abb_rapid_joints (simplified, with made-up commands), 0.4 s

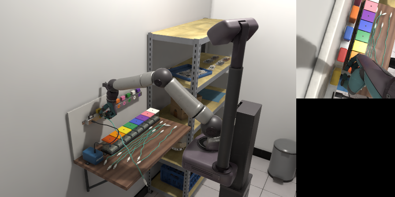R joints -16 49 -18 62 20 59 107, 723 110 1067, 37 62 -69, -14 -70 -70, 1, tips 17 33 107, 19 53 108, 6 45 62, -10 44 56, -22 42 51. Torso joints 759. Base. Camera -329 1153 1854, 51 -76 -41, -83 -56 0
MoveAbsJ [-15.8,49.2,-18.2,62.0,19.7,58.6,107.3], v10, fine, tool0;
g_MoveTo 0.8;
Set_thumb [17.4,33.5,107.1];
Set_index [19.0,53.3,108.1];
Set_middle [6.3,45.1,62.3];
Set_ring [-9.8,43.5,55.8];
Set_little [-21.8,41.9,50.7];
Set_torso [759.5];
Set_base [0.0,0.0,0.0];

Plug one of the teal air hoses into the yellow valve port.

MoveAbsJ [-15.9,49.0,-18.3,62.0,19.7,58.8,107.3], v10, fine, tool0;
g_MoveTo 2.3;
Set_thumb [17.5,31.4,107.2];
Set_index [19.3,55.5,108.3];
Set_middle [6.3,44.4,63.0];
Set_ring [-9.9,43.7,55.6];
Set_little [-21.4,41.9,50.8];
Set_base [-0.1,0.0,0.0];
